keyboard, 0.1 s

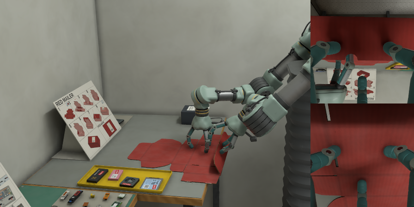R 179 721 1758, -1 100 -1, -71 -1 -70, 78, tips 0 -47 147, 40 24 147, -42 24 147. L 241 670 1654, -63 76 18, 14 34 -93, 78, tips 0 46 147, 41 -23 146, -41 -24 147. Base. Camera 1520, -1 28 96, 100 5 0

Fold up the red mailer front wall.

R> z2 L> a4 f3 w1 x1
